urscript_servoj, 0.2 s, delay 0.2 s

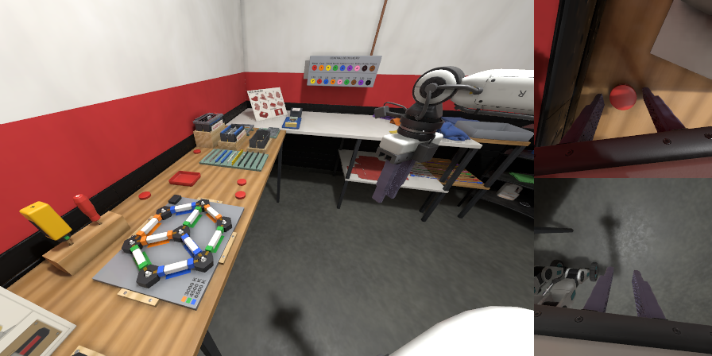R joints 12 112 -7 107 -68 88 17, 344 -479 242, 0 0 -100, -7 -100 0, 35. L joints 78 87 -110 37 -63 71 -65, 233 794 20, 0 0 -100, -17 -99 0, 71. Torso joints 398. Base. Head -26 34. Camera 150 -38 546, 74 -36 -56, -43 -90 0
servoj([0.2063, 1.9601, -0.1258, 1.8664, -1.1795, 1.5442, 0.2984]) # right
rq_move(186) # right
servoj([1.3580, 1.5169, -1.9239, 0.6379, -1.1066, 1.2387, -1.1260]) # left
rq_move(114) # left
set_torso([0.398])
set_base([0.000, 0.000, 0.0000])
set_head([-0.4492, 0.5999])

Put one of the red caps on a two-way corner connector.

servoj([0.2051, 1.9602, -0.1250, 1.8660, -1.1796, 1.5440, 0.2983]) # right
servoj([1.3628, 1.5264, -1.9209, 0.6580, -1.1198, 1.2299, -1.1146]) # left
rq_move(180) # left
set_base([0.000, 0.000, 0.0001])
